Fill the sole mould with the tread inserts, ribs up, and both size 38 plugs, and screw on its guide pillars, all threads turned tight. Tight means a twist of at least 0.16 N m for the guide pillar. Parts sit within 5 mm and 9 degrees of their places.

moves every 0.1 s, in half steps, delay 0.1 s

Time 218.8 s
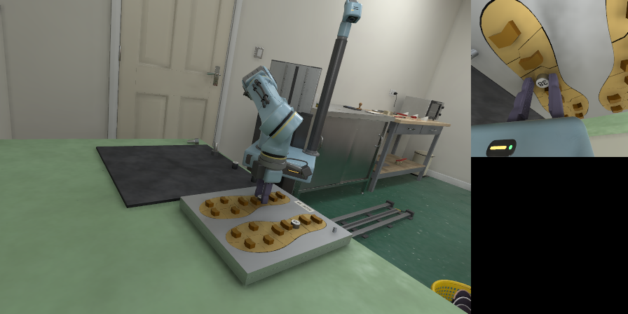C518 R530579401499600501534501406026e522511480

R502486498
R500472504
R491456528502498494500
R482452558504496486503
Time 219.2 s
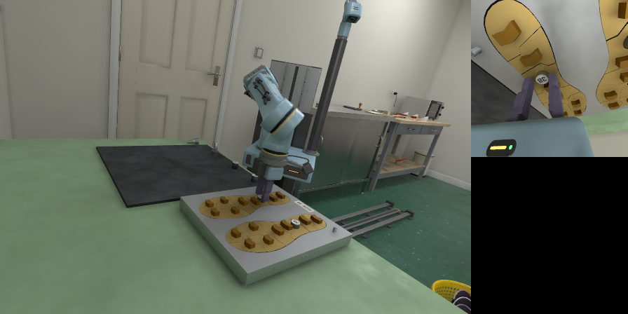C518 R530576401499600501534501406026e523510480

R474460579507494480500
R474472591509492478500e422460570
R469482597509492476500
R469488597509492476500
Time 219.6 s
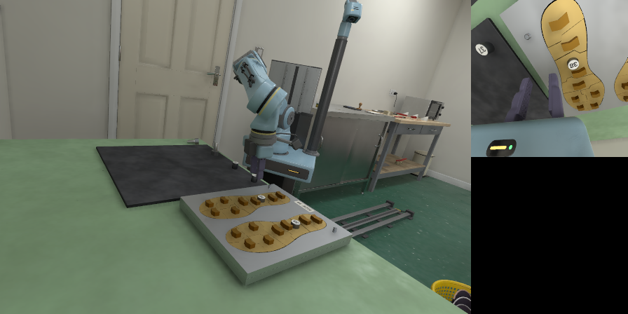C518 R526568414510599505537501407029e510500493

R469492597511492478500
R469494599511492478500
R467496599511492478500e444492573
R465496597511492478500e446498571
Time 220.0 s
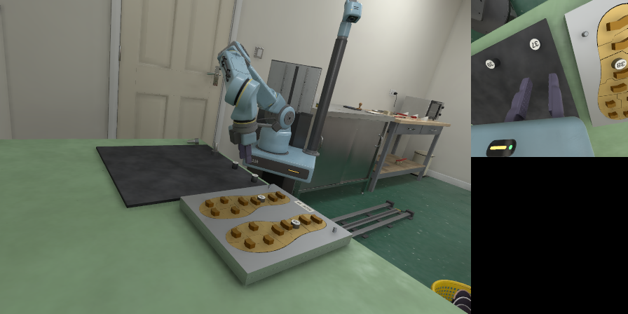C518 R519566438527595513543500410029e496494509

R465498597511492478500e452498571
R465500597511492478500e458498569
R465502597513492478500e462502565
R463502595513492480500e466502565
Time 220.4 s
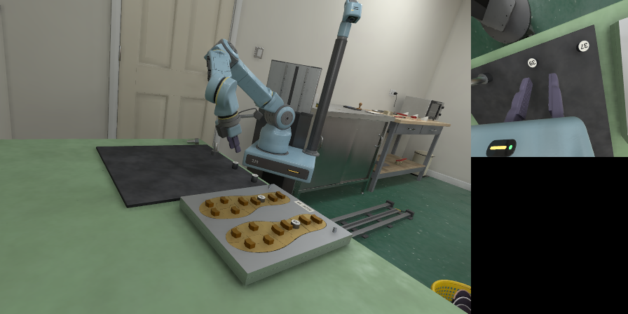C518 R512565456539590521547500412029e485493524

R461504595511492480500e470504563
R459506595511492480500e472506561
R459506595513492480500e474508559
R462508591512492482500e479508553
